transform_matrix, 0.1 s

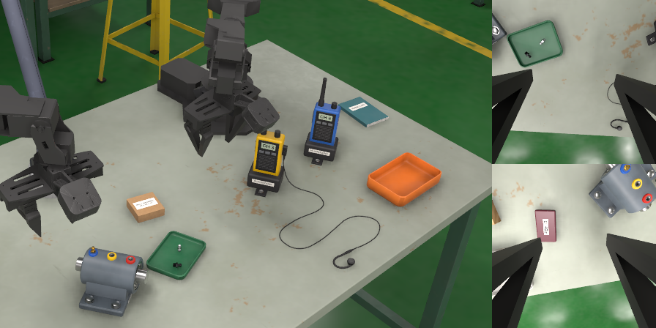R 321 -244 236, -3 5 -100, 22 97 4, 52. L 339 103 226, -8 2 -100, 7 100 1, 66. Camera 1100 -830 1078, -48 65 -59, 76 64 9
right matrix: -0.975 0.218 -0.033 0.321 0.216 0.975 0.052 -0.244 0.043 0.044 -0.998 0.236; gripper: 0.052
left matrix: -0.995 0.068 -0.079 0.339 0.067 0.998 0.016 0.103 0.080 0.011 -0.997 0.226; gripper: 0.066

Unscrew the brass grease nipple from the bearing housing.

right matrix: -0.893 0.448 -0.035 0.308 0.446 0.894 0.048 -0.218 0.053 0.027 -0.998 0.235
left matrix: -0.995 0.068 -0.080 0.332 0.067 0.998 0.016 0.122 0.081 0.010 -0.997 0.233
